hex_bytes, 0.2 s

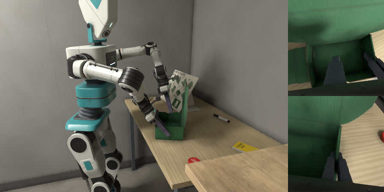R 125 522 965, 62 78 -9, -14 0 -99, 8. L 158 440 1106, 24 96 -14, -15 -11 -98, 0. Base. Camera 1342, -1 29 96, 100 2 0

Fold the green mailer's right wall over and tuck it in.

800800800800800800FFF841A6C83577C6E07E6FF8800800800
